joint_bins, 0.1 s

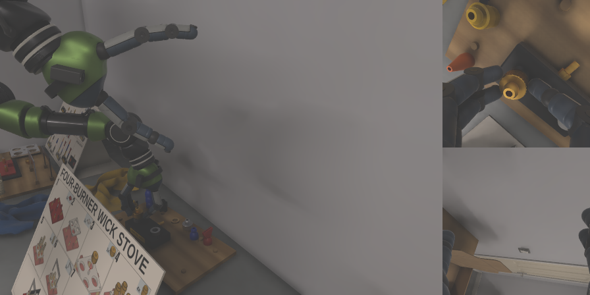R joints 5 13 127 0 -104 0, 651 -272 471, 97 -8 -24, 24 -2 97, 126, tips 0 -75 146, 12 74 147, -12 74 147. L joints -14 16 71 5 -61 168, 559 101 65, -22 10 -97, 88 -40 -25, 25, tips 0 21 146, 12 -22 146, -12 -21 146. Torso joints 826. Base. Camera 632 -698 562, 17 91 -37, 98 -19 0

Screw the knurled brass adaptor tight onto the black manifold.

128 128 128 128 128 128 255 128 128 128 128 128 128 128 128 128 129 129 127 138 125 105 35 128 128 128 128 129 128 128 127 128 128 128 128 128
